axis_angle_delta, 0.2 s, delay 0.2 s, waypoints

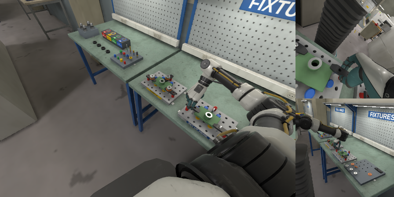R 303 -488 950, 0 1 -100, -22 97 0, 21, tips 15 30 124, 24 65 125, 7 66 125, -10 42 56, -22 42 51. Base. Head -30 50. Camera 58 -45 1535, 56 -32 -77, -50 -87 0

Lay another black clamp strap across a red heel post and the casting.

position: 0.0 0.0 -1.1; rotation: -0.12 -0.05 0.99 0.7; gripper: 0.6; thumb: 0.1 1.9 -0.6; index: -0.2 -0.9 -0.2; middle: -0.1 -1.1 -0.5; ring: 0.0 -0.1 0.0; little: 0.1 -0.1 0.0
base: 0.0 0.0 0.0
